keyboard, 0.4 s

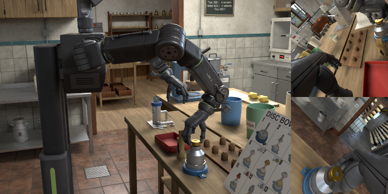R 177 429 1097, 1 100 1, -94 1 -35, 36, tips 13 15 105, 20 63 106, 5 64 105, -8 34 55, -18 33 49. L 137 344 1397, 0 100 0, -92 0 40, 60, tips 13 -3 104, 20 -76 105, 6 -75 105, -9 -34 55, -18 -32 50. Base. Camera 546, 0 23 97, 100 2 0

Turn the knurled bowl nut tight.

R> e2 x12 thumb 0 7 0 index 0 -6 0 middle 0 -9 1 little 0 0 1
